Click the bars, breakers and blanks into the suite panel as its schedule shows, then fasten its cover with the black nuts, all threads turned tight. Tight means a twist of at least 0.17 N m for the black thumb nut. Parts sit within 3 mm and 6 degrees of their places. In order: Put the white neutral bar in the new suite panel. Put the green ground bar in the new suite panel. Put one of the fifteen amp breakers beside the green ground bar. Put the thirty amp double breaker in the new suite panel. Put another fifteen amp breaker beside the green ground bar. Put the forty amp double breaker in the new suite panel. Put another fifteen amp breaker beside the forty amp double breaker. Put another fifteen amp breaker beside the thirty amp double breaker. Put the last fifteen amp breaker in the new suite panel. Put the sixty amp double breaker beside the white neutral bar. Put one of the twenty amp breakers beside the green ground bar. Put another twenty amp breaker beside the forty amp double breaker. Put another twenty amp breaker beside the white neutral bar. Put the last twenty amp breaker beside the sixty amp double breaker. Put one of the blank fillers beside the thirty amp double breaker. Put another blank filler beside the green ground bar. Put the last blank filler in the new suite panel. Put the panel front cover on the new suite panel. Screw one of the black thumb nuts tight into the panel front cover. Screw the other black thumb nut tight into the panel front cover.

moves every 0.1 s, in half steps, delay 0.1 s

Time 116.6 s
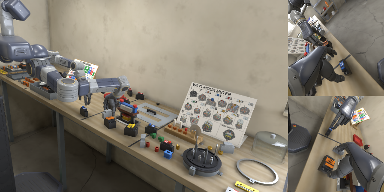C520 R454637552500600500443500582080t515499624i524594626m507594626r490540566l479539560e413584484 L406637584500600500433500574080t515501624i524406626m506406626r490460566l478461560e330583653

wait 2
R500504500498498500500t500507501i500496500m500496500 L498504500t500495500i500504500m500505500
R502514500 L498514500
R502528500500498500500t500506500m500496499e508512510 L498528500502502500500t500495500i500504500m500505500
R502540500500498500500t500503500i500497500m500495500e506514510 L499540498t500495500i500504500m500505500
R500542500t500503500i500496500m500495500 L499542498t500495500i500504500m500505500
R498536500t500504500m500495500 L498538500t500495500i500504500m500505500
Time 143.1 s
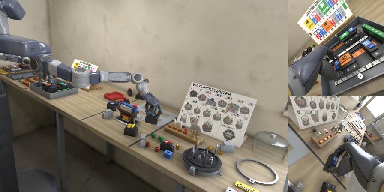C520 R518629539500600500593500464039t514517624i523571625m506571625r490542556l478542551e418580524 L300646685500600500436500423043t515486625i524427626m506427626r490458556l478458551e205586653

R450398559500490500500e487444478 L492452498t500511500i500487500m500486500r500502503l500501504e496468501
R423420590500486502500e482456475 L476426496500504500500t500516500i500481500m500480500r500502506l500501503
R405446612502482500500e483470477 L456414495500512500500t500512500r500502505l501502506
R397472622502480500500e487484484 L424430489500520500500
R392488623501478502500e497488497 L397456484500528500500r500500502l500500503
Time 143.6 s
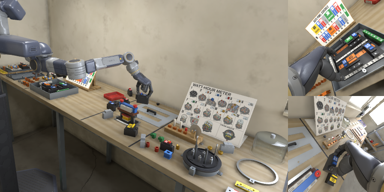C520 R501608561501600500597500476039t514517624i523571625m506571625r490542556l478542551e414568518 L294629684500600500431500427079t515501625i524406626m506407626r490460562l479460556e200576649

R392496623500478502500e506492510 L385480483498530500500t500499500r500500502l500500502
R392500623500480500500e515494522 L388492484498530500500r500500502e445532393
R392502623501480502500e521492532 L406500487500526500500r500500502e464538414
R393500621501478502500e525492541 L428502490500522500500r500500502l500500501
R392498617501478502500e529490557 L456500493500514502500
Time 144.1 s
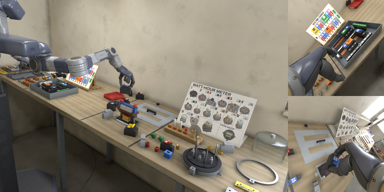C520 R472608594500600500600500495039t514517624i523571625m506571625r490542556l478542551e415565521 L266625680501600500415501447080t514501625i524406626m506406626r490460565l479461559e183578621

R391498613502480500500e529488563 L479500495500506502500
R392498609502480500500e530488578 L491500496
R390498606500480502500e530490586
R387498603500480502500t502522496i499491498e525488595
R386498599500478500500e519490604
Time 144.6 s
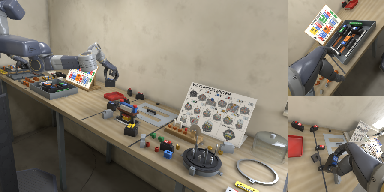C520 R442607625500600500599500515039t514517624i523571625m506571625r490542556l478542551e423562539 L262625680500600500413500451080t514501625i524406626m506406626r490460566l478461560e181580616

R387498595502478500500
R386498593502480500500
R384498590500480502500e495516627
R383498586500480502500e483512624
R382500581502480500500e468490618
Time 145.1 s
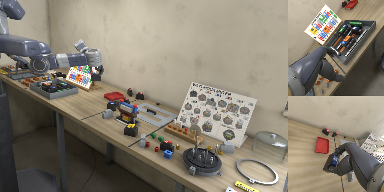C520 R410607651499600500594501534039t515517624i523571625m506571625r490542556l478542551e425562571 L262625680500600500413500451080t514501625i524406626m506406626r490460566l478461560e181580616

R381498579500478500500e457480613
R379496577500478500500e447490612
R378498574502480500500e437498608
R378498572502480500500e432500598
R377498568502478500500e423502592 L500500498
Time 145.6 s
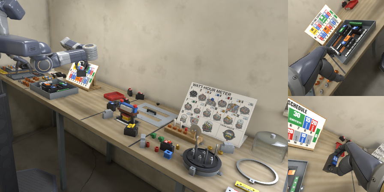C520 R377607673500600500586500551039t515517624i523571625m506571625r490542556l478542551e413560602 L261625680500600500413500451080t514501625i524406626m506406626r490460566l478461560e181580616

R376496565502478500500e417500582
R377498564502480500500e408502576
R375498561500480500500e402506568
R376504559500480502500e398508559
R380526558502480500500e399518549
